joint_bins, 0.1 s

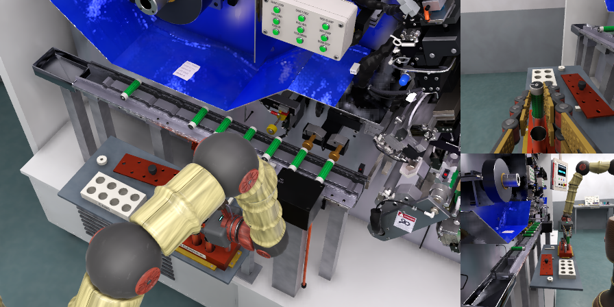R joints -4 35 40 92 74 76 13, 444 293 136, -28 92 -29, 96 29 0, 19. Torso joints 260. Base. Camera -29 -457 1428, 42 47 -78, 73 -68 -2

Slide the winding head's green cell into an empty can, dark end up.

128 129 128 127 128 128 127 1 128 128 128 128
